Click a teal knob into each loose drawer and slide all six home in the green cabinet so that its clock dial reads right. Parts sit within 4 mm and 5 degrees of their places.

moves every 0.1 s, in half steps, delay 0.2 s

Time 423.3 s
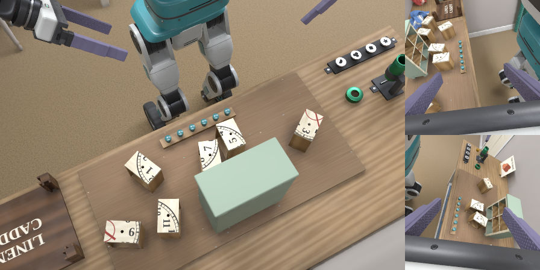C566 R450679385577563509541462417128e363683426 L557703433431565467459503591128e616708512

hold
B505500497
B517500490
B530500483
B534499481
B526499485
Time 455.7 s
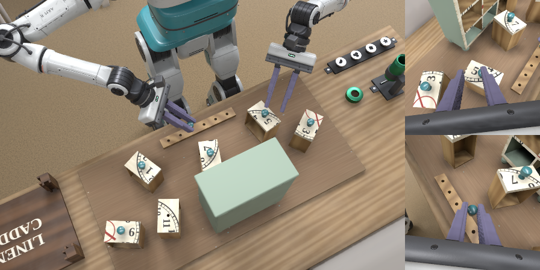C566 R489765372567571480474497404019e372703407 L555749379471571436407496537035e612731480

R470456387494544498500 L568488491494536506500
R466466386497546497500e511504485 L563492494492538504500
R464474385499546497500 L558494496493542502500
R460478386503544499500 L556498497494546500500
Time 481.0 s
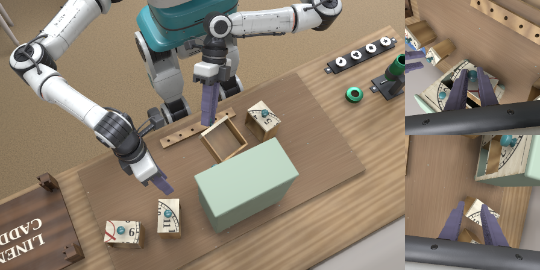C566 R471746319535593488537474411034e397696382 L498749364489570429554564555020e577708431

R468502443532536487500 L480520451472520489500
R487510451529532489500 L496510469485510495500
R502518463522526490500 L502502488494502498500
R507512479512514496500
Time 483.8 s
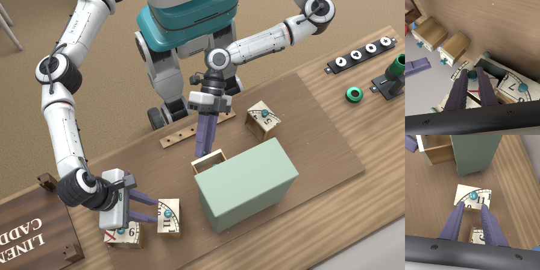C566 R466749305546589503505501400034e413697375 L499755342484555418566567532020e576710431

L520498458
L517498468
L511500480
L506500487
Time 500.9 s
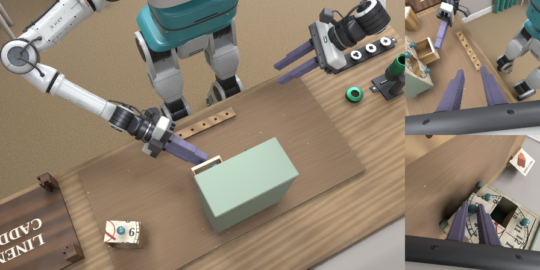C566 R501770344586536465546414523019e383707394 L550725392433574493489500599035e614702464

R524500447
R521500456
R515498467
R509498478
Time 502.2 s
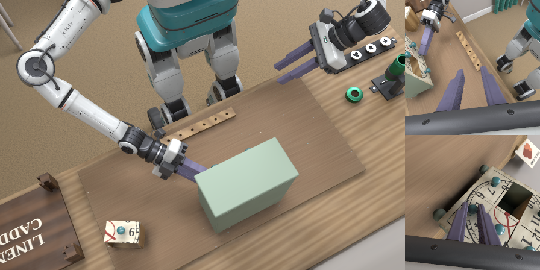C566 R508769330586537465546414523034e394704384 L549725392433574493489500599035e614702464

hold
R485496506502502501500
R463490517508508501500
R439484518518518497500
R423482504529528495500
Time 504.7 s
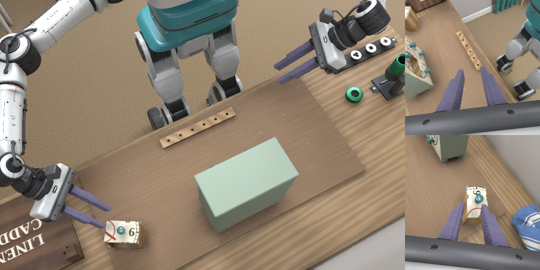C566 R434749300565573481478493403034e391699386 L549725392433574493489500599035e614702464

hold
R498500499
hold
hold
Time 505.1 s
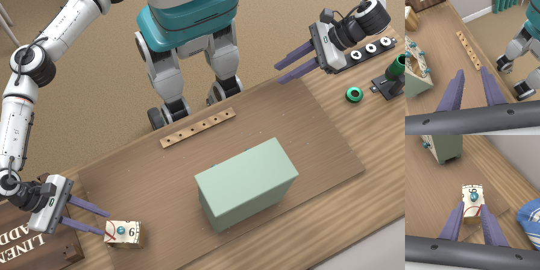C566 R434751298565574484476500403034e395699384 L549725392433574493489500599035e614702464

hold
R499500497
R499502497
hold
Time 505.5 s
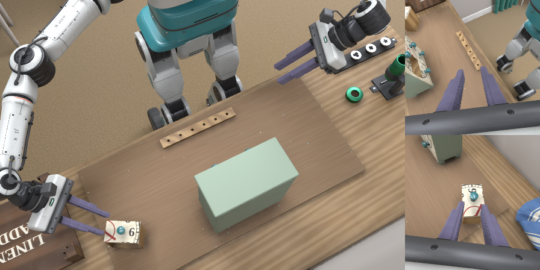C566 R434751297565574484476499403034e395699383 L549725392433574493489500599035e614702464

hold
hold
R528512492502500501500
R555524487
R557534487
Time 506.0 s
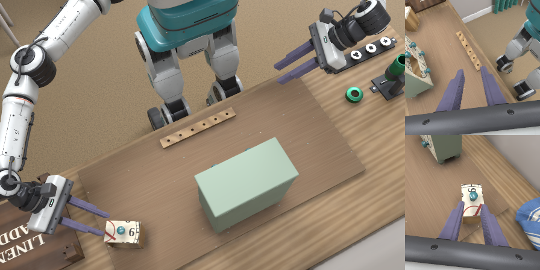C566 R434751297565574484476500403034e396700382 L549725392433574493489500599035e614702464

R539532492500502500500
R518520496
R507506498
hold
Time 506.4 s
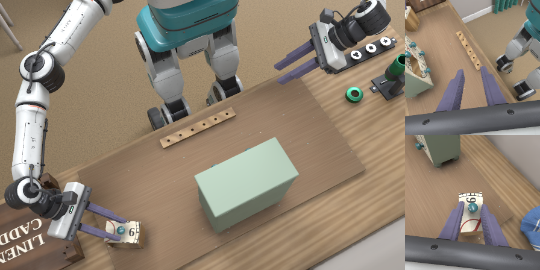C566 R445758295564575484475500403034e400702380 L549725392433574493489500599035e614702464

R500500500500500500465
hold
hold
hold
hold
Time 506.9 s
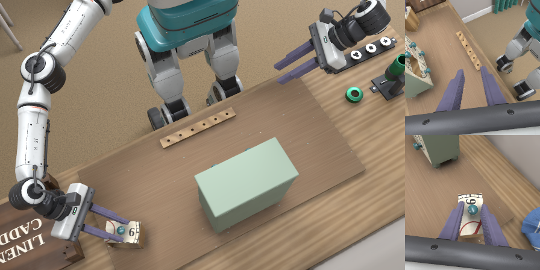C566 R445758294565575484475500403029e400702380 L549725392433574493489500599035e614702464

hold
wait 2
R501480504496498501500
R503462511489496503500
R508456528480494502500
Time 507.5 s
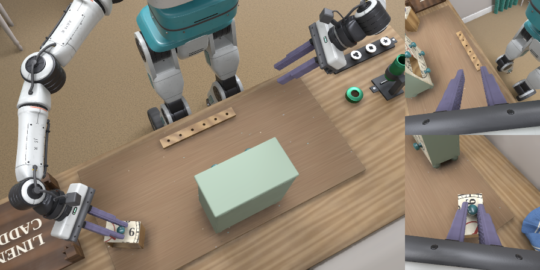C566 R445757295564575483476499403019e399702381 L550725392433574493489500599035e614702464

R513460544477494501500
R518468559472492501500
R527474572468488502500
R534480583466486501500
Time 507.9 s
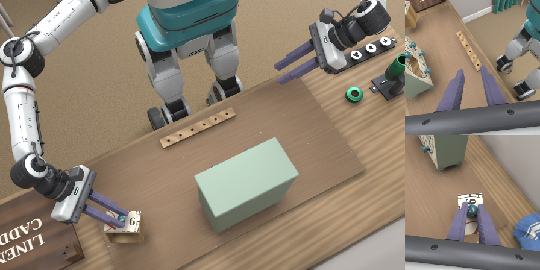C566 R448748303563572473480481404019e382699393 L549725392433574493489500599035e614702464

R538484588462484500500
R541492592460482499500
R543496594460482499500
R544500595458480499500
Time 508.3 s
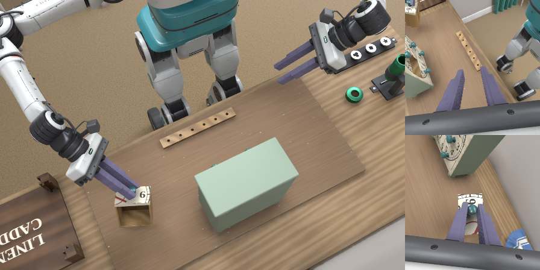C566 R455745322566563459490453412019e369695411 L549725392433574493490500599035e614702464

R548502592456480498500
R553506589457480496500
R557508588458478492500
R563510584459478491500
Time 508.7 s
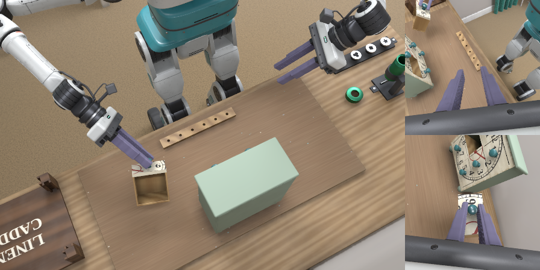C566 R465746342573547450501427431019e364690423 L549725392433574493489500599035e614702464

R568512580460478489500
R577512574460480487500
R585512568463480484500
R594514554466482482500
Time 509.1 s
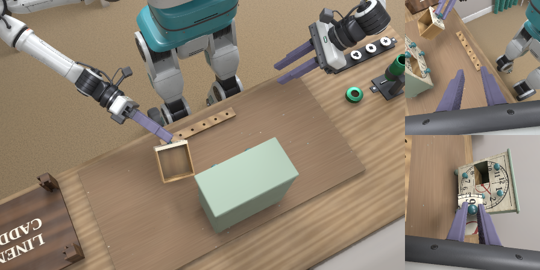C566 R480749359584525451503409458019e365693419 L549725392433574493489500599035e614702464

R603514540467484479500
R606512524472488478500
R604508509477492480500
R589504494483494482500
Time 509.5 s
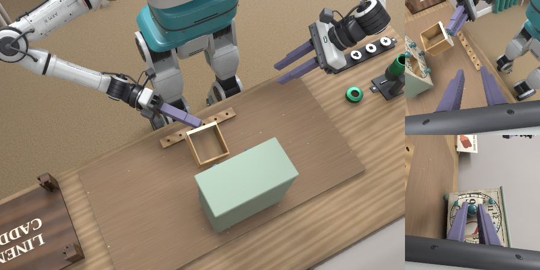C566 R502752369591500458491402481019e378710400 L549725392433574493489500599035e614702464

R564504483490496486500
R537502485494498492500
R515500494
hold
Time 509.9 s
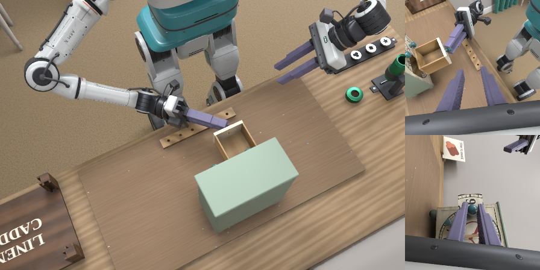C566 R517753366591486462481402490019e391722392 L550725392433574493489500599035e614702464

hold
hold
R501498498
R503498491497500501500
R506500483
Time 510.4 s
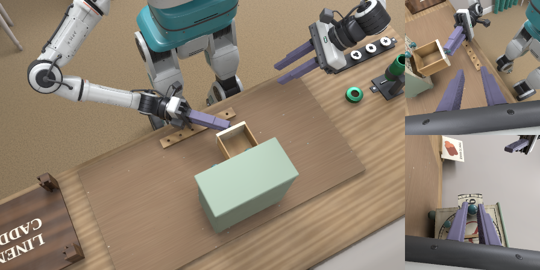C566 R517753366591486462481402490019e392722392 L549725392433574493489500599035e614702464

R509500478
R511500474
R508500484
hold
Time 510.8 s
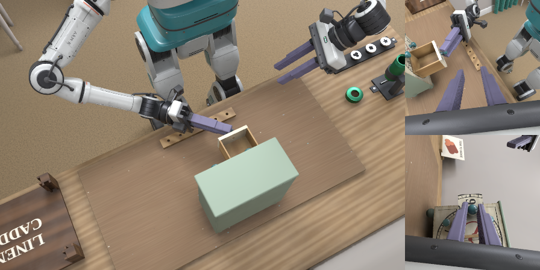C566 R519753362592486462482402491019e393722391 L549725392433574493489500599035e614702464

hold
hold
hold
R508500484
R518500466e520496485
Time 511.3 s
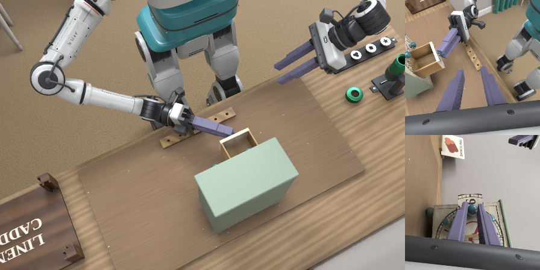C566 R519753361591487462482402491019e394723391 L549725392433574493489500599035e614702464

R524498453
R526500447
R526500446
R525498449
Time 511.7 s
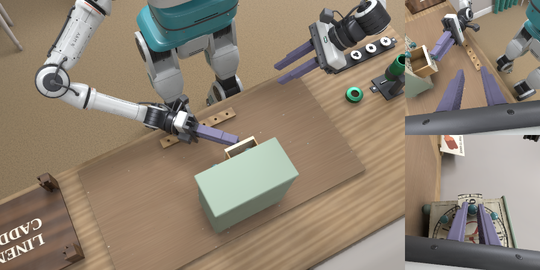C566 R524753352592486462482402491019e399723387 L550725392433574493489500599035e614702464

R520498458
R515500467
R509500478
R507500485
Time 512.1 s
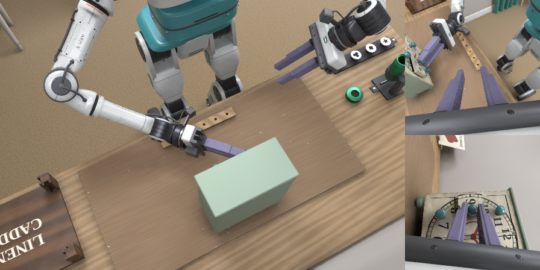C566 R529753342592487462482402491019e405723384 L549725392433574493489500599035e614702464

hold
hold
hold
R499500497500500500515
hold
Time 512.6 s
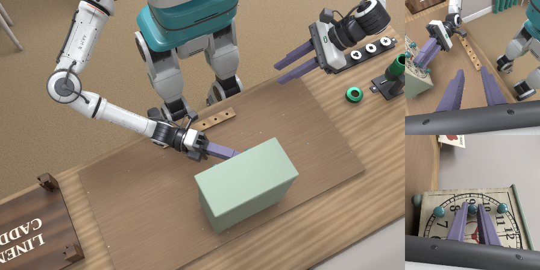C566 R529753341592487462482402491019e406723384 L549725392433574493489500599035e614702464

hold
R501500498
hold
hold
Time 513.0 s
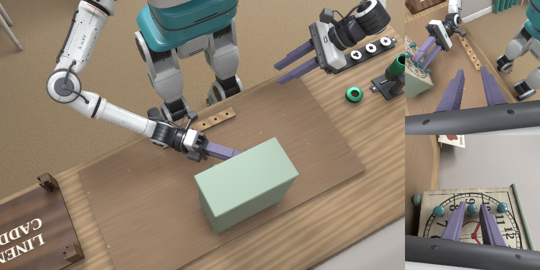C566 R529753340592487462482402491034e406723383 L549725392433574493489500599035e614702464

R488502511499500502500
R470504526499500504500
R452504543498496512500
R443504559495492522500e433456524
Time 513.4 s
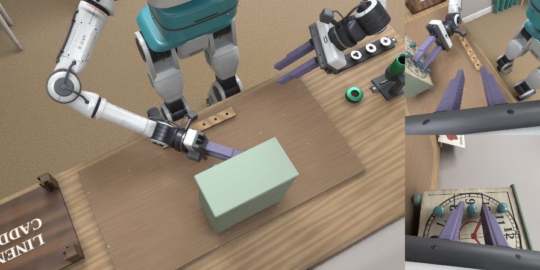C566 R528753342592487462483402491034e402722385 L550725392433574493489500599035e614702464

R442500567495490528529e427444530
R444498572494488532500
R451496570494488532500
R460498563496490526500
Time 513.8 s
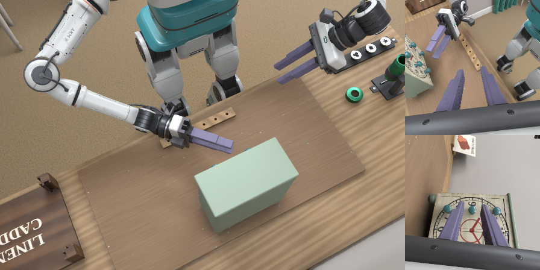C566 R515753355594503467500400493034e387712392 L549725392433574493489500599035e614702464

R473498544496492518500
R489498520
hold
hold
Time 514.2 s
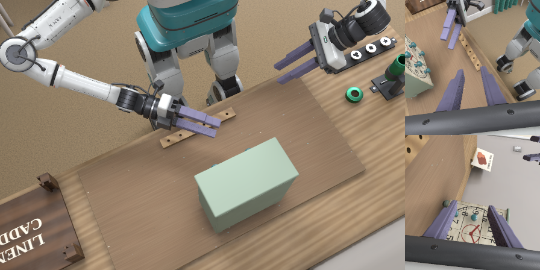C566 R508753366594518472518402497063e379706398 L549725392433574493489500599035e614702464

hold
hold
hold
hold
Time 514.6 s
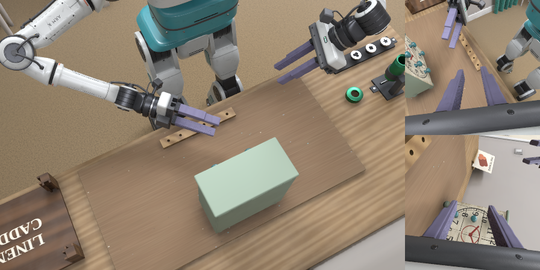C566 R508753366595518473518402497063e379706398 L549725392433574493489500599035e614702464

hold
hold
hold
hold
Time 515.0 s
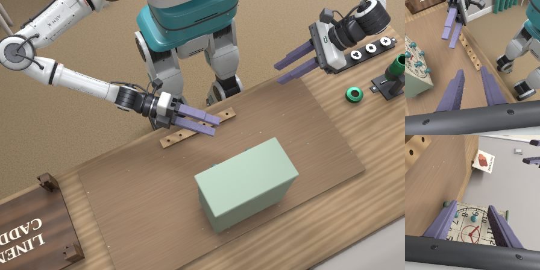C566 R508753366595518473518402497063e379706398 L549725392433574493489500599035e614702464

hold
hold
hold
hold
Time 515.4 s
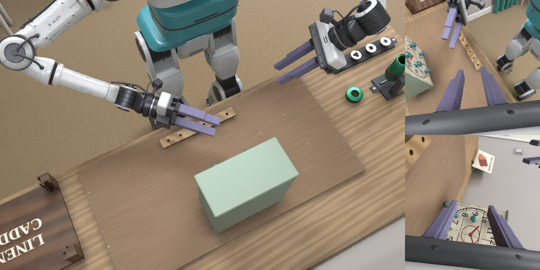C566 R508753366595518473518402497063e379706398 L549725392433574493489500599035e614702464

done
